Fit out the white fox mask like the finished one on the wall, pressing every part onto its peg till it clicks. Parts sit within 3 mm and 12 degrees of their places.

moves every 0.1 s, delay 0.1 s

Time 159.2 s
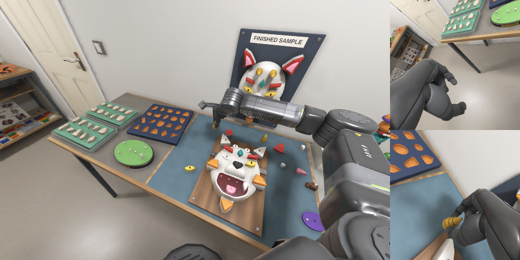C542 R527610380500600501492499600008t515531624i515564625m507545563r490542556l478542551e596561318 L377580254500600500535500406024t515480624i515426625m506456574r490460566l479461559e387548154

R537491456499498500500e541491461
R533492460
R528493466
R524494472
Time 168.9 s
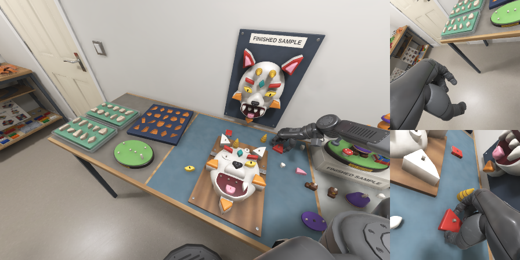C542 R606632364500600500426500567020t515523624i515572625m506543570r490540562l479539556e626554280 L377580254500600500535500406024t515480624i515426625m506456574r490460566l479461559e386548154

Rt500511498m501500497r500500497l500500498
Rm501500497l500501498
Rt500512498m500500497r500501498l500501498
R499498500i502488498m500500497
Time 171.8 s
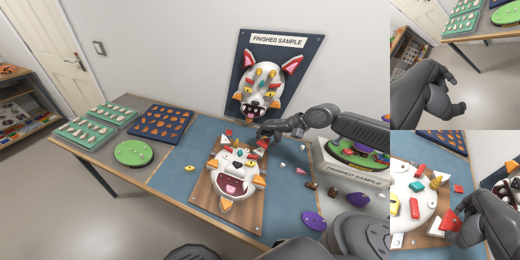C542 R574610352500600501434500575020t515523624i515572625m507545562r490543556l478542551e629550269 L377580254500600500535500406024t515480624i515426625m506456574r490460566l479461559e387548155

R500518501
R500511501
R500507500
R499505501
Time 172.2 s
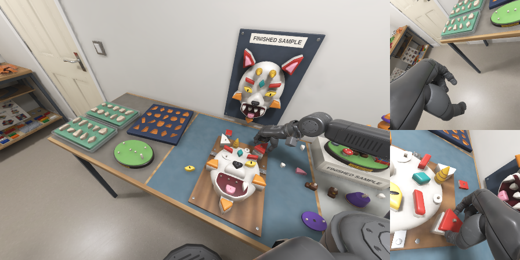C542 R575618352502600501434500575020t515523624i515572625m507545562r490543556l478542551e629550270 L377580254500600500535500406024t515480624i515426625m506456574r490460566l479461559e387548154

R499505501
R499505501
R500505501
hold
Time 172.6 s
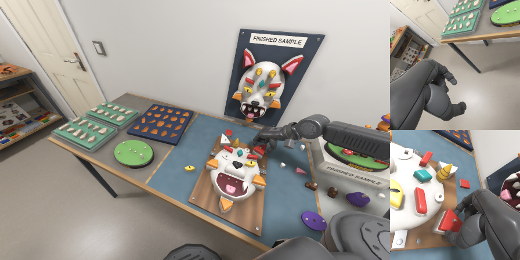C542 R574620352502600501434500575020t515523624i515572625m507545562r490543556l478542551e629550271 L377580254500600500535500406024t515480624i515426625m506456574r490460566l479461559e387548154

hold
R499500500
hold
hold
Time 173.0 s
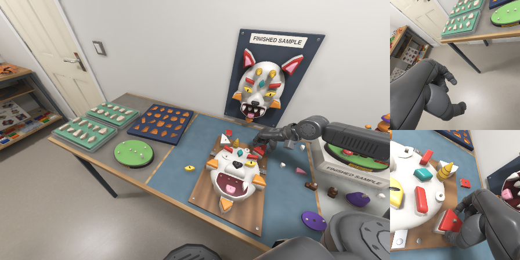C542 R574621352502600501434500575020t515523624i515571625m507545562r490543556l478542551e629550271 L377580254500600500535500406024t515480624i515426625m506456574r490460566l479461559e387548155

hold
hold
R500501501t502513497
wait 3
R500500501t501506499i501493499
R500499501t499500500i500499500
Rt500499500i500501500
Rt500499500i500502500
R499499500t500498500i500502500
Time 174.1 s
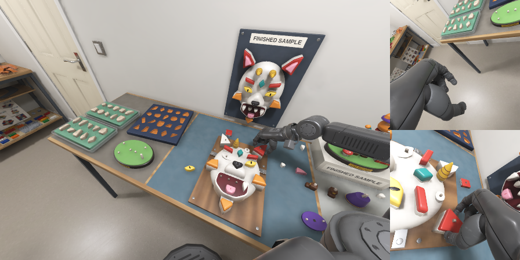C542 R575621352502600501434500575023t515521624i515573625m507545562r490543556l478542551e629550271 L377580254500600500535500406024t515480624i515426625m506456574r490460566l479461559e387548155

Rt500498500i500503500
R499499501t500494500i500505500m500499504r500499504l501498502
Rt500495500i500504500m500498507l500499503
Rm500498508r500498507l501498506
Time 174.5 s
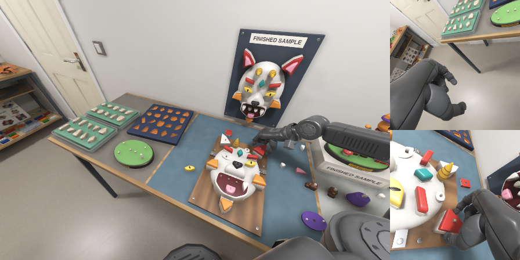C542 R575621352502600501434500575028t515518624i515577625m507544564r490542558l478541552e629550271 L377580254500600500535500406024t515480624i515426625m506456574r490460566l479461559e387548155

Rm500499507l500500504
Rm500500505r500500503l500499502
Rr500500502l500500502
R500497501r500500502
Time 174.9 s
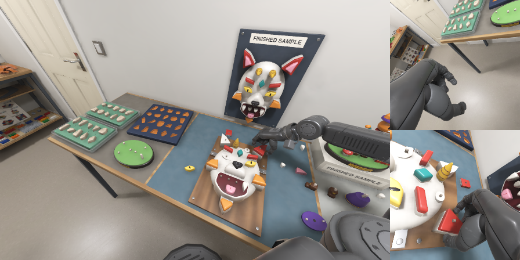C542 R575621352502600501434500575031t515515624i515578625m507543573r490541563l478540556e629550271 L377580254500600500535500406024t515480624i515426625m506456574r490460566l479461559e387548154

R499494501t500503500i500497500r500499503l501499503
R499490501t500509500i500491500
R498489502500500501500t500512500i500488500
R499492503499500502500t500511500i500488500
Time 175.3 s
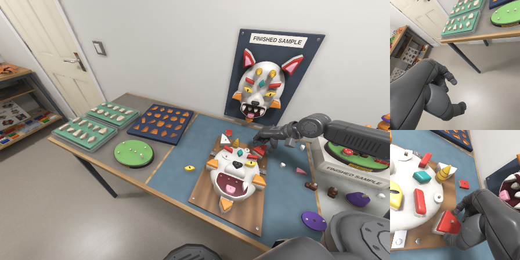C542 R574618352502600501434500575023t515520624i515573626m507543574r490540566l479539559e629550271 L377580254500600500535500406024t515480624i515426625m506456574r490460566l479461559e387548154

R499497503t500510500i500494500
R499499503t500503500i500494500
Rt500503500
Rt500502499i501495499r500500499
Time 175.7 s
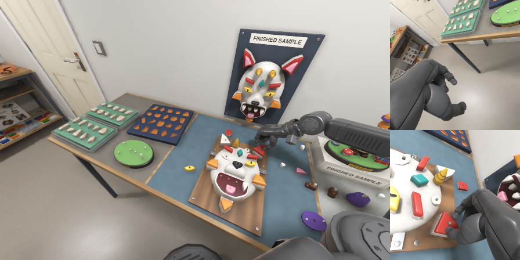C542 R574617353500600500434500575008t515530624i515563626m507543574r490540566l479539560e629550271 L377580254500600500535500406024t515480624i515426625m506456574r490460566l479461559e387548154

Rt500508498i501491498m500500498r500500498l500501498
R499501500t500501500i500499500m499500501r499500500l500501500
Rt500503499i500496499m499500500r500500499l500500499
R500502501t500497501i499505501m500501502r500500501l500500501
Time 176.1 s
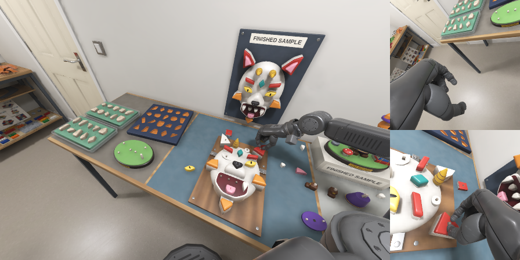C542 R574617353500600500434500575001t515534624i516558625m506543573r490540565l479540559e629550271 L377580254500600500535500406024t515480624i515426625m506456574r490460566l479461559e387548155

R500502501
R500503501
R499503501
R499506501
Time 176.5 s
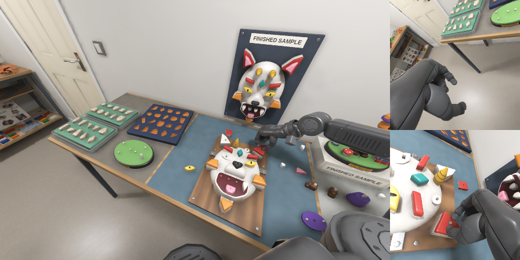C542 R574618353500600500434500575005t515532624i515561625m507544575r490540566l478539559e629550271 L377580254500600500535500406024t515480624i515426625m506456574r490460566l479461559e387548155

R500510500
R500514500
R500517500
R500517500t500501501
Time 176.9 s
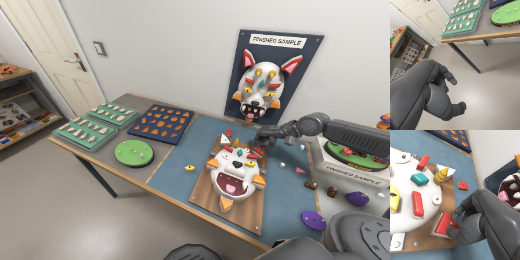C542 R574618354500600501434499575007t514531624i515561625m507544575r490540566l479539559e629550273 L377580254500600500535500406024t515480624i515426625m506456574r490460566l479461559e387548156

R501517500t501501501
Rt501501501
hold
Rt502502501
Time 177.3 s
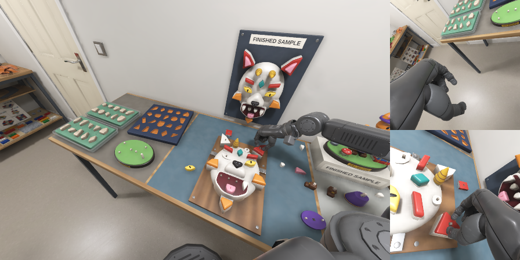C542 R574618354501600501434500576007t514531624i515561625m507544575r490540566l479539559e629550274 L377580255500600500535500406024t515480624i515426625m506456574r490460566l479461559e387548156

R501518500
R502520499
R502521499
hold
Rt501502500
R501521499
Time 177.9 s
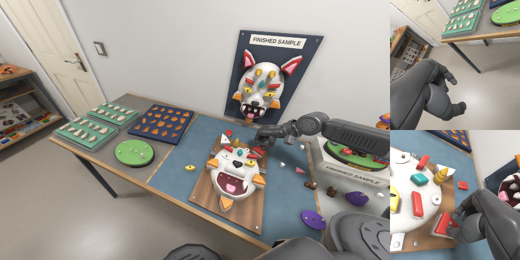C542 R575618355501600501435500576006t515532625i515561625m507544575r490540566l479539559e629550274 L377580255500600500535500406024t515480624i515426625m506456574r490460566l479461559e387548157

hold
R501519500t502500500i500502500
R505507505499503501500t502493500i500507500
R509494512500507501500t502490500i500508500
R513491519501516501500t500488500
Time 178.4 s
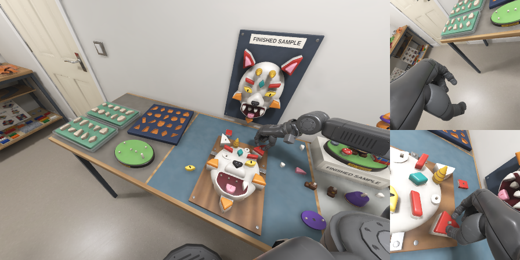C542 R575618355501600498436502577009t518531624i515565625m507544575r490540566l479539559e629550274 L377580255500600500535500406024t515480624i515426625m506456574r490460566l479461559e386547156

R514492522502525501500t498493500
R514498521501530500500t498499500
R514500522501531500500
R514501523500531500500t499502500
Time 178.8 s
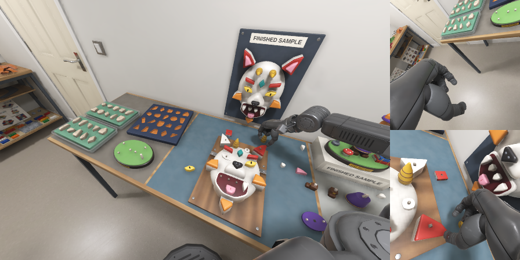C542 R580616362500600500465500594020t516522624i515569625m507544575r490540566l479539559e628550274 L377580254500600500535500406024t515480624i515426625m506456574r490460566l479461559e387548154

R514502524500531500500
R513501525500531500500
R514502524500529500500
R515504524500523499500
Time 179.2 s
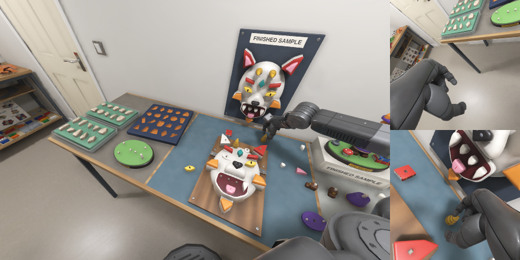C542 R586617371499600500506500600018t515524624i515569625m507544575r490540566l479539559e626553280 L377580254500600500535500406024t515480624i515426625m506456574r490460566l479461559e387548154

R515506524500516499500
R510505516500508500500
hold
hold
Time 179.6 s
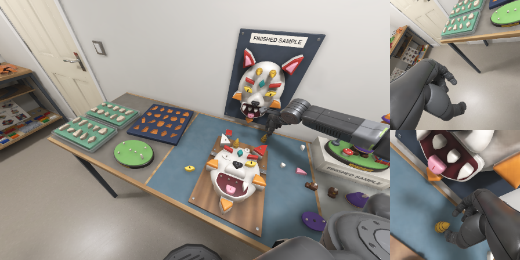C542 R591619379499600499526501597018t515524624i515569625m507544575r490540566l479539559e623555287 L377580254500600500535500406024t515480624i515426625m506456574r490460566l479461559e387548154

R499499501
hold
hold
R499510501
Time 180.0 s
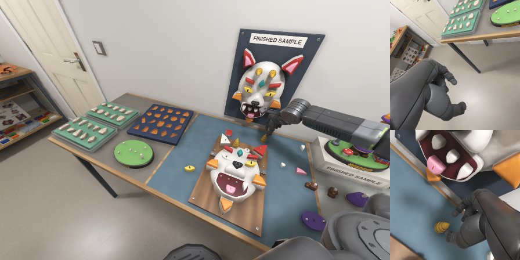C542 R591618379499600500525500597018t515524624i515569625m507544575r490540566l479539559e623555287 L377580254500600500535500406024t515480624i515426625m506456574r490460566l479461559e387548154

R499519500
R500524500500500499500
R500521501
R500517501
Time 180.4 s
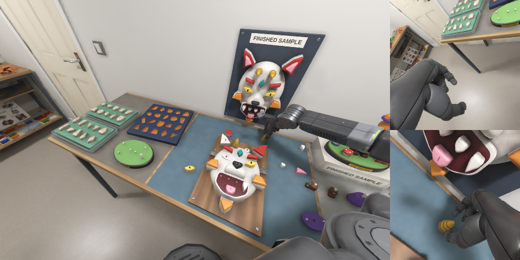C542 R592625379500600500525500597018t515524624i515569625m507544575r490540566l479539559e622556288 L377580254500600500535500406024t515480624i515426625m506456574r490460566l479461559e387548154

R499512500
R499506500
hold
hold
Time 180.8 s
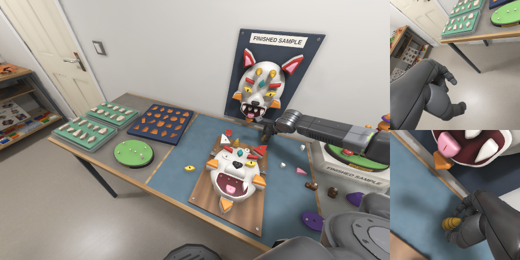C542 R591630379500600500525500597018t515524624i515569625m507544575r490540566l479539559e622557289 L377580254500600500535500406024t515480624i515426625m506456574r490460566l479461559e387548154

Rt500503500i500497500
Rt500505500i500495500
Rt500505500i500495500
Rt500505500i500495500
Rt500505500i500495500
Rt500503499i500496499
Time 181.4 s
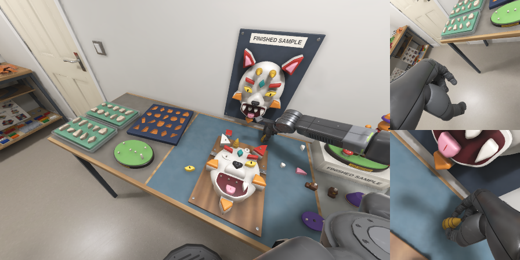C542 R591630379500600500525500597012t515528625i515565626m507544575r490540566l479539559e622557289 L377580254500600500535500406024t515480624i515426625m506456574r490460566l479461559e387548154

Rt501509497i501490497m500499497r500500498l500500498
Rt501515495i502484494r500500497
Rt502517494i503484494m500500497l501500497
Rt502518495i503484495m500500497r500500497
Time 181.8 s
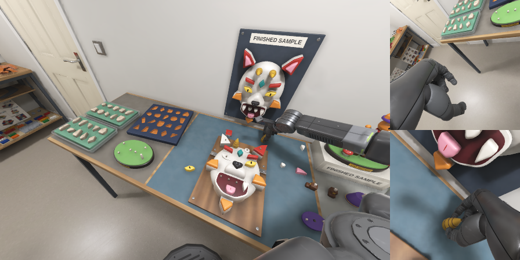C542 R591630379500600500525500597009t515529624i515563625m507543573r490540564l478539558e622557289 L377580254500600500535500406024t515480624i515426625m506456574r490460566l479461559e387548154

Rm500500497r500500497l501501498
Ri502484495m500500497l501501498
Rm500500497r500500497l500500498
Rt502516495i502483494m500500497l500500498
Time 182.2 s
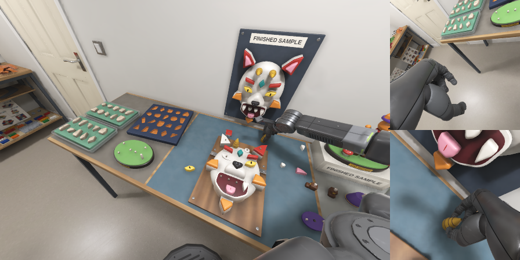C542 R591630379500600500525500597008t515530624i516563625m507544569r490540561l479540555e622557289 L377580254500600500535500406024t515480624i515426625m506456574r490460566l479461559e387548154

R500494501
R500482501m500500497r500501497l500501498
R496471499500501500500
R490466493500504500500
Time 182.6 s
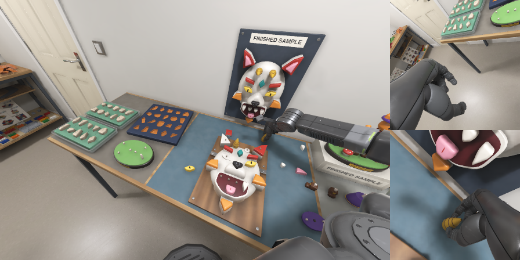C542 R592627379500600500525500597008t515530624i515563625m507544566r490540559l479540553e622557288 L377580254500600500535500406024t515480624i515426625m506456574r490460566l479461559e387548154

R479468484500507500500m500501498r500501499l500501499
R467472474500511500500
R457478467500514500500
R454482464499515500500r499501499
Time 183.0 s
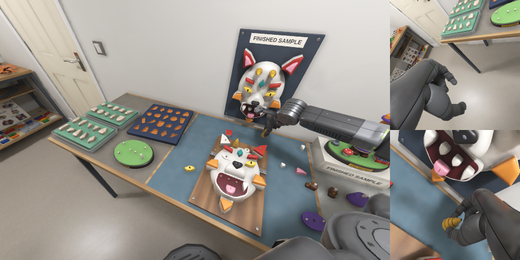C542 R584614373500600501534500594009t515530624i515563625m507545563r490541557l478542551e623555286 L377580254500600500535500406024t515480624i515426625m506456574r490460566l479461559e387548154

R455484465499514500500e492501518
R460485468499512500500e489499521
R465487472500510500500e489499520
R470490476499506500500e489503518
